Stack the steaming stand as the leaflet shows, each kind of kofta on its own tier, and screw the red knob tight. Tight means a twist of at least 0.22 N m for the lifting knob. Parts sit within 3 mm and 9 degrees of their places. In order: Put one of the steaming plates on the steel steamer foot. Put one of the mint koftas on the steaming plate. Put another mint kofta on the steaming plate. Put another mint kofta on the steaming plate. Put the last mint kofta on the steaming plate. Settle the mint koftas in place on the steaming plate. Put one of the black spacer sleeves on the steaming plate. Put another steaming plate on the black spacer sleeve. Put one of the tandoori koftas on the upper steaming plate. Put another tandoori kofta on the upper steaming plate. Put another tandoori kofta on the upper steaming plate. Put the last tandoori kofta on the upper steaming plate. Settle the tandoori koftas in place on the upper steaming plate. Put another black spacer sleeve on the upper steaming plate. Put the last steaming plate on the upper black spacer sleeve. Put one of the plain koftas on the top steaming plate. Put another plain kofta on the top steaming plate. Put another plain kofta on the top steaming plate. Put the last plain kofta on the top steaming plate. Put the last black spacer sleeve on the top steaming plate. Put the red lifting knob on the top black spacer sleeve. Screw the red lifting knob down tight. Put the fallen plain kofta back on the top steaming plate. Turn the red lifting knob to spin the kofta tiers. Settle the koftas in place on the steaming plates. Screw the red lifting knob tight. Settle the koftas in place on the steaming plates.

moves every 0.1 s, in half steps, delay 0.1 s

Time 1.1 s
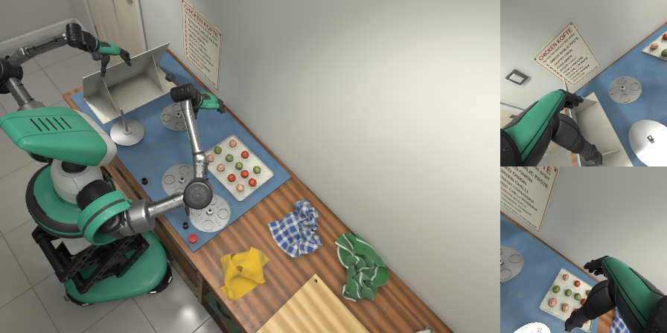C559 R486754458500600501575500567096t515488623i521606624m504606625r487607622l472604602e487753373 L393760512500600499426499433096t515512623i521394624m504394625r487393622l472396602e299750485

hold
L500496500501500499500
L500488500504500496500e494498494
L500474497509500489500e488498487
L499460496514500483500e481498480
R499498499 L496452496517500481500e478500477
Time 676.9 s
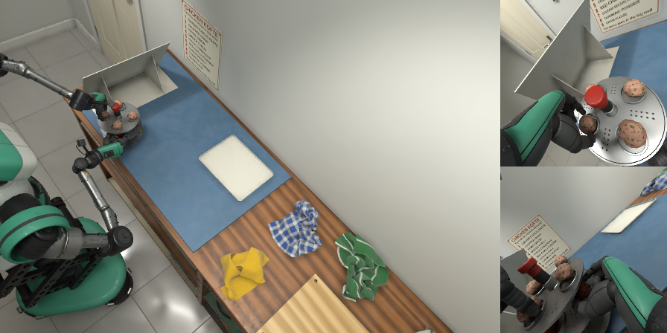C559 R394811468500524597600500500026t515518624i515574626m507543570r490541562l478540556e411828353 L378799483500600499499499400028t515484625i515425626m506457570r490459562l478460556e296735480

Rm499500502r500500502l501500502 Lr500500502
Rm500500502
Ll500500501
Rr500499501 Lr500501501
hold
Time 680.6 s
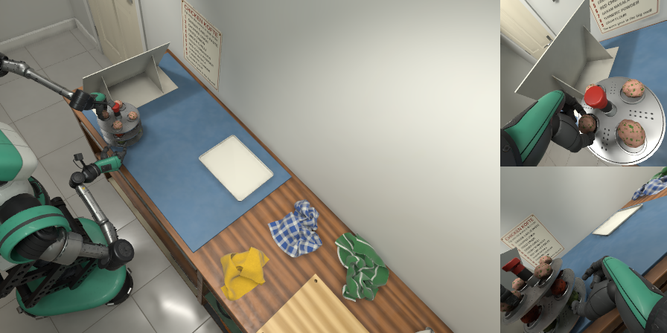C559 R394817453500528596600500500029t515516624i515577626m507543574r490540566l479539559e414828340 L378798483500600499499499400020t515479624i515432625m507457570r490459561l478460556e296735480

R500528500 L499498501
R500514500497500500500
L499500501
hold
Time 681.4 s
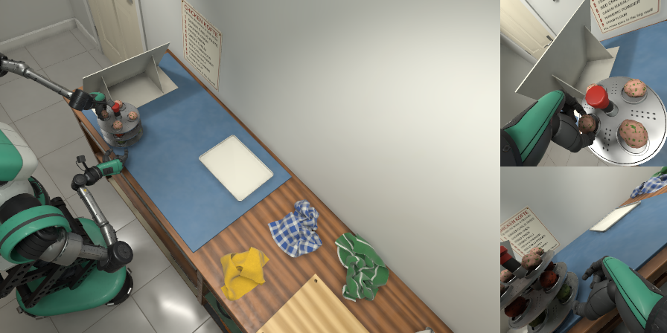C559 R394823453500532595600500500029t515516624i515577626m507543574r490540566l479539559e413829338 L378798483500600499499499400020t515479624i515432625m507457570r490459561l478460556e296736481

hold
hold
Lt500497500i500503500
Lt500501500i500501500
Li500499500
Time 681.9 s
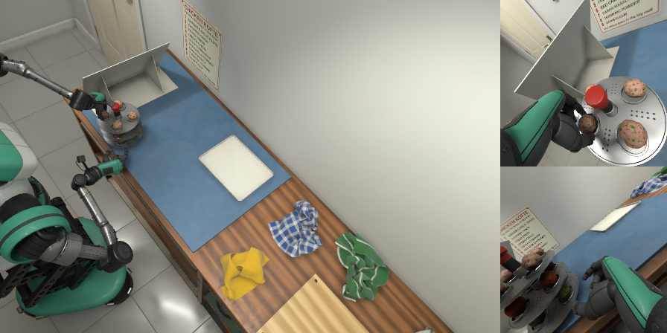C559 R394823453500532595600500500029t515516624i515577626m507543574r490540566l479539559e413829338 L378799483500600499499499400021t515480624i515431625m507457570r490459561l478460556e296736481

Lt500502500i500498500
Lt500502500i500497500
Lt500503500i500497500
Lt500506500i500492500m500500502r500500502l500500501
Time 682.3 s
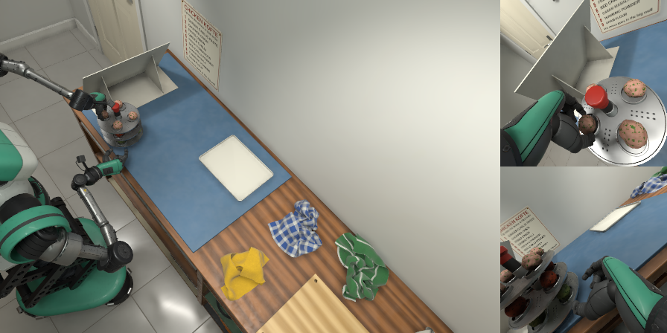C559 R394823453500532595600500500029t515516624i515577626m507543574r490540566l479539559e413829338 L378799483500600499499499400024t515482625i515429626m507457570r490459561l478460556e296736481

Lt500503500m500500503l500500502
Lm500500503l501501502
Lm500500502r500500502l501501502
hold
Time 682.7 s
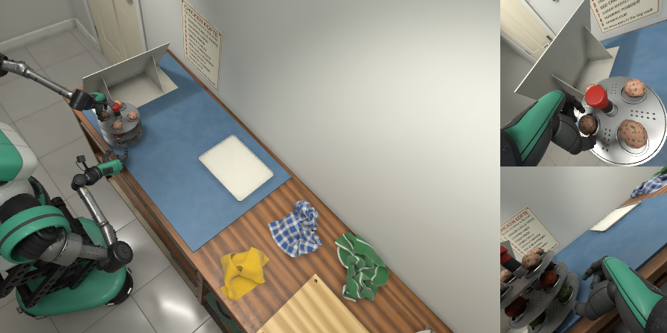C559 R394823453500532595600500500029t515516624i515577626m507543574r490540566l479539559e413829338 L378799483500600499499499400032t515486624i515421626m507457573r490459564l479461559e296736481

Lr500500502
Lm500500501r500501501
Lr500501501
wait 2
R500482500 L499484499
R500462500 L499466499
R500446500497500500500e511488523 L500444500
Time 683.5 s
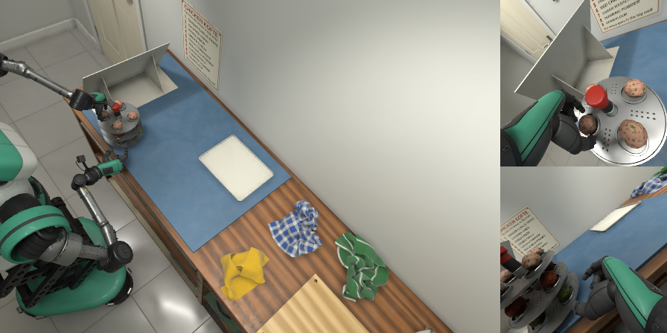C559 R394823453500532595600500500029t515516624i515577626m507543574r490540566l479539559e413829339 L378798483500600499499499400032t515486624i515421626m507457574r491460566l479461559e296735480

R500440500494500500500e514484529 L500434503
R501436501494500500500e512484536 L501428504
R503436503492500500500e508486543 L501430504
R505438509486500500500e506482552 L501440504
